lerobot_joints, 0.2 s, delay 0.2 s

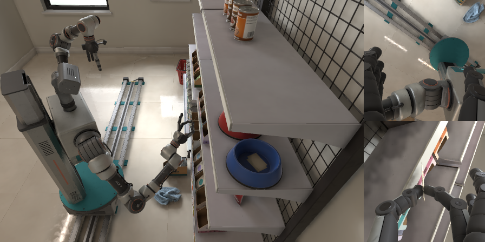R joints 12 28 -11 103 -137 -13 103, 655 -250 688, 84 20 50, -43 82 39, 0, tips 0 -10 144, 23 77 145, 0 5 144, -23 79 144. L joints 164 56 -116 106 -41 115 -38, 290 300 949, 0 0 -100, 0 -100 0, 126, tips 0 76 145, 23 -74 147, 0 -74 147, -23 -74 147. Torso joints 285. Base. Camera 52 -1088 1633, 40 63 -67, 85 -53 1
{"right_j1.pos": 11.5, "right_j2.pos": 28.3, "right_j3.pos": -11.1, "right_j4.pos": 103.0, "right_j5.pos": -136.8, "right_j6.pos": -13.2, "right_j7.pos": 103.4, "right_grip.pos": 0, "right_thumb_x.pos": 0.0, "right_thumb_y.pos": -9.6, "right_thumb_z.pos": 143.9, "right_index_x.pos": 23.0, "right_index_y.pos": 77.1, "right_index_z.pos": 145.1, "right_middle_x.pos": 0.0, "right_middle_y.pos": 4.6, "right_middle_z.pos": 144.5, "right_ring_x.pos": -23.0, "right_ring_y.pos": 78.8, "right_ring_z.pos": 144.5, "left_j1.pos": 164.1, "left_j2.pos": 56.2, "left_j3.pos": -115.9, "left_j4.pos": 106.3, "left_j5.pos": -41.2, "left_j6.pos": 115.1, "left_j7.pos": -38.0, "left_grip.pos": 100, "left_thumb_x.pos": 0.0, "left_thumb_y.pos": 75.7, "left_thumb_z.pos": 144.9, "left_index_x.pos": 23.0, "left_index_y.pos": -74.0, "left_index_z.pos": 146.6, "left_middle_x.pos": 0.0, "left_middle_y.pos": -74.0, "left_middle_z.pos": 146.6, "left_ring_x.pos": -23.0, "left_ring_y.pos": -74.0, "left_ring_z.pos": 146.5, "t1.pos": 285.0, "forward.pos": 0.0, "left.pos": 0.0, "turn_left.pos": 0.0}

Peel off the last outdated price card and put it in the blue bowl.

{"right_j1.pos": 4.9, "right_j2.pos": 28.1, "right_j3.pos": 4.8, "right_j4.pos": 116.9, "right_j5.pos": -130.4, "right_j6.pos": 5.6, "right_j7.pos": 99.3, "right_grip.pos": 0, "right_thumb_x.pos": 0.0, "right_thumb_y.pos": -5.7, "right_thumb_z.pos": 142.6, "right_index_x.pos": 23.0, "right_index_y.pos": 77.7, "right_index_z.pos": 145.0, "right_middle_x.pos": 0.0, "right_middle_y.pos": -0.9, "right_middle_z.pos": 141.7, "right_ring_x.pos": -23.0, "right_ring_y.pos": 78.1, "right_ring_z.pos": 144.8, "left_j1.pos": 164.1, "left_j2.pos": 56.2, "left_j3.pos": -115.9, "left_j4.pos": 106.3, "left_j5.pos": -41.2, "left_j6.pos": 115.1, "left_j7.pos": -38.0, "left_grip.pos": 100, "left_thumb_x.pos": 0.0, "left_thumb_y.pos": 75.7, "left_thumb_z.pos": 144.9, "left_index_x.pos": 23.0, "left_index_y.pos": -74.0, "left_index_z.pos": 146.6, "left_middle_x.pos": 0.0, "left_middle_y.pos": -74.0, "left_middle_z.pos": 146.6, "left_ring_x.pos": -23.0, "left_ring_y.pos": -74.0, "left_ring_z.pos": 146.6, "t1.pos": 284.9, "forward.pos": 0.1, "left.pos": 0.1, "turn_left.pos": 0.0}
